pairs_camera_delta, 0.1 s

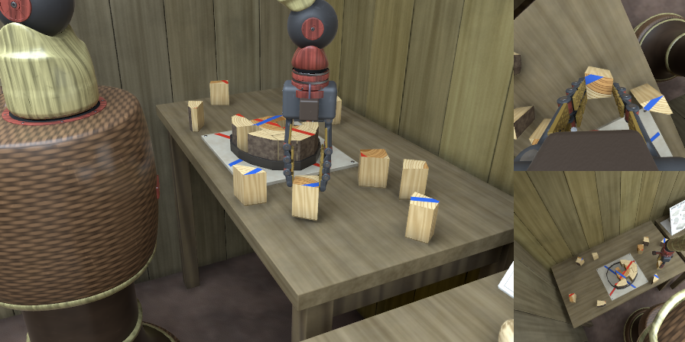R 94 9 905, 1 90 44, -99 -4 10, 46. Base. Camera 497, -1 -90 -44

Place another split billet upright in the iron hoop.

position x=-1 y=-38 z=-8 rotation rx=+0.0 ry=-0.5 rz=-0.2 grip=-5 | base forward=+0 left=+0 turn_left=+0.0
